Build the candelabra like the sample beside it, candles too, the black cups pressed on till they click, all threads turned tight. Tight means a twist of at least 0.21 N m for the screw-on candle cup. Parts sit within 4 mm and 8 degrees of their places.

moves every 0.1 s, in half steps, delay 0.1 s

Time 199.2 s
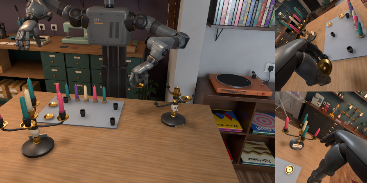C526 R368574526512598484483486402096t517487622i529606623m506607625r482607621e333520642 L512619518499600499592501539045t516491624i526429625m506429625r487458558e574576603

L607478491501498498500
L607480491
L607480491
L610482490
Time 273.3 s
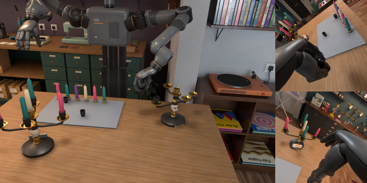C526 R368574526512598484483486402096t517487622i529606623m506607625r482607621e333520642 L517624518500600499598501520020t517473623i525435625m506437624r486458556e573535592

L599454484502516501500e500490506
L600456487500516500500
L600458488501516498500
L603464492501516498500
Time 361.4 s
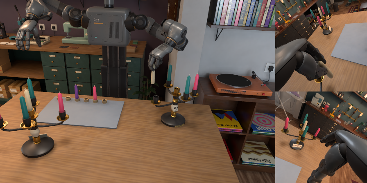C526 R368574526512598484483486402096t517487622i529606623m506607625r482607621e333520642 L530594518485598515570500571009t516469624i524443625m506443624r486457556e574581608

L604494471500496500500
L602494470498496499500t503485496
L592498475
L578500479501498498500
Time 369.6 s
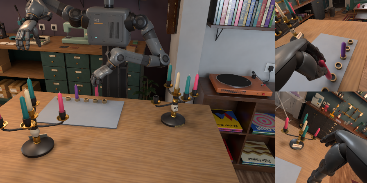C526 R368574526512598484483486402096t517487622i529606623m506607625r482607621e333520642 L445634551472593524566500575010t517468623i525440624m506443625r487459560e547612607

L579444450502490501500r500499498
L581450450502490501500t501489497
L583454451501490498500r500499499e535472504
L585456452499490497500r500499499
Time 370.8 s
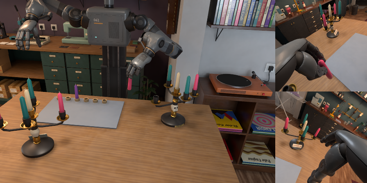C526 R368574526512598484483486402096t517487622i529606623m506607625r482607621e333520642 L501606519466593517545500589009t517468623i525440624m506443625r486457556e566594607

L592470450500490500500
L590472449500490500500
L590474449499490497500
L590478449499490497500
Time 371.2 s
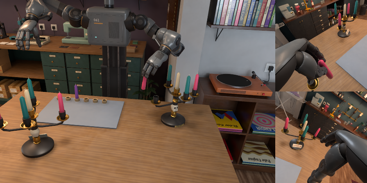C526 R368574526512598484483486402096t517487622i529606623m506607625r482607621e333520642 L520600508465592515538500593009t517468623i525440624m506443624r486457556e568589604

L580486454500490500500
L567496460500492500500
L543510473
L522520485500496500500
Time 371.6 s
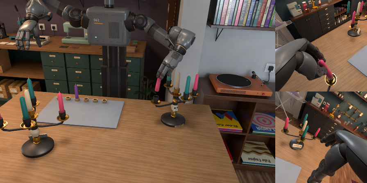C526 R368574526512598484483486402096t517487622i529606623m506607625r482607621e333520642 L537598498464593512532500595009t517468623i525440624m506443624r486457556e569585599

L506516494
hold
L499500502499500497500
hold
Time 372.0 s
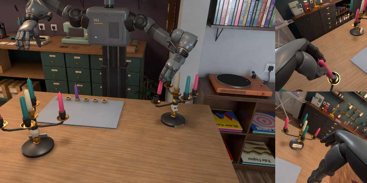C526 R368574526512598484483486402096t517487622i529606623m506607625r482607621e333520642 L538600497464593512531500595009t517468623i525440624m506443624r486457556e568585598

L497500501
L483504505494500494500
L469508508488500487500
L469512510488500485500
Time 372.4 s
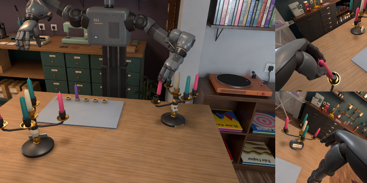C526 R368574526512598484483486402096t517487622i529606623m506607625r482607621e333520642 L536601498468594509531502595009t517468623i525440624m506443624r486457556e568586599

L480516508491498488500
L490518503
L497522501
L501522498
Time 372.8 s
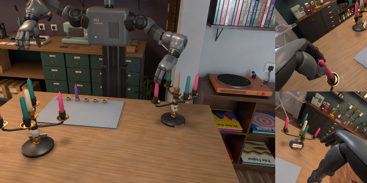C526 R368574526512598484483486402096t517487622i529606623m506607625r482607621e333520642 L533605499474597504531505595009t517468623i525440624m506443624r486457556e569588603

L501522498
L500518500
L499514502
hold
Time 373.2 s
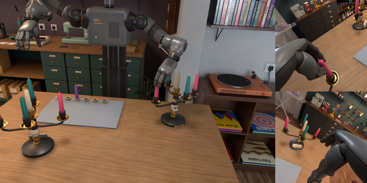C526 R368574526512598484483486402096t517487622i529606623m506607625r482607621e333520642 L533609498474597504531504595009t517468623i525440624m506443624r486457556e568589604

hold
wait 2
L500504500t500494498i500503499m500504498
Lt499500500i500500501m500500501
Lt500501500i500499500m500499500
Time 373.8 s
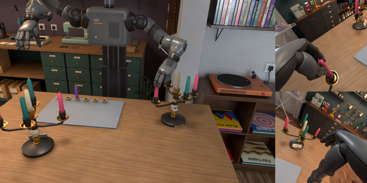C526 R368574526512598484483486402096t517487622i529606623m506607625r482607621e333520642 L533609499474597504531505595010t517468623i525440624m506443624r486457556e568590604

L500500500t500501500i500498500m500498500
L498482499t500502500m500497500
L490462503500502500500t500503500i500497500m500497500
L467450510499504497500t500508500i501492500m500489500r500501504
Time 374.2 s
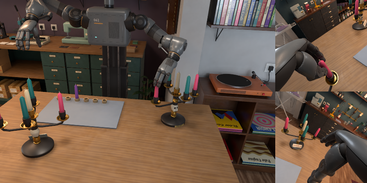C526 R368574526512598484483486402096t517487622i529606623m506607625r482607621e333520642 L532607499474597504531504595015t517470624i525437625m506441625r486457556e568589604

L441446517499506496500t500512500i501486500m500484500r500501505
L419446525500510494500t500514500i501485500m500482500r500501505
L408450527502512494500t500509500r500501505
L401456529502512494500t500505500r500501505
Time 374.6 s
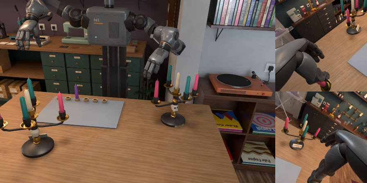C526 R368574526512598484483486402096t517487622i529606623m506607625r482607621e333520642 L516594503478597506537503593047t517485624i526421625m506421625r487459563e568585598

L401460529500512494500i500499500r500501504
L401462529500512494500
L400464531500512494500
L410470528499512496500
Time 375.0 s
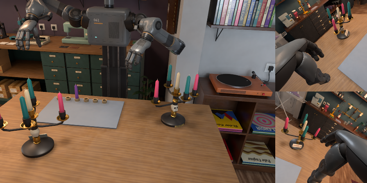C526 R368574526511598484483486402096t517487622i529606623m506607625r482607621e333520642 L497587509483598507544501590050t517487624i527420625m506420625r487460566e566583591

L422476523499510497500
L441482517501506498500
L457488513
L478494507500502500500
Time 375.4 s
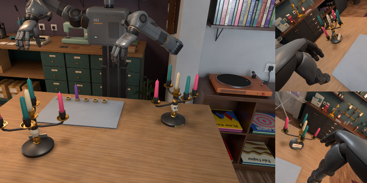C526 R368574526512598484483486402096t517487622i529606623m506607625r482607621e333520642 L481582513487599508550499587050t517487624i527420625m506420625r487460566e560580581

hold
hold
hold
hold
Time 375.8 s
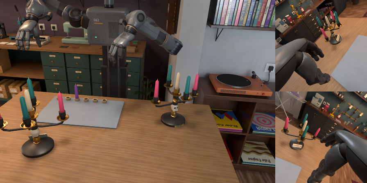C526 R368574526512598484483486402096t517487622i529606623m506607625r482607621e333520642 L480582514487599508550500586050t517487624i527420625m506420625r487460566e560580580

hold
hold
L500500500
hold
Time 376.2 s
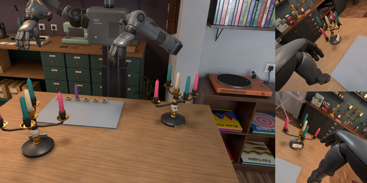C526 R368574526512598484483486402096t517487622i529606623m506607625r482607621e333520642 L480582514487599508550500586050t517487624i527420625m506420625r487460566e560580580

hold
hold
hold
hold
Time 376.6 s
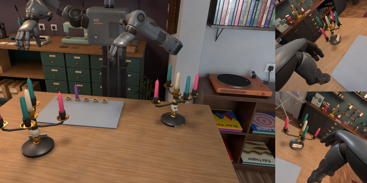C526 R368574526512598484483486402096t517487622i529606623m506607625r482607621e333520642 L480582514487599508550500586050t517487624i527420625m506420625r487460566e560580580

done
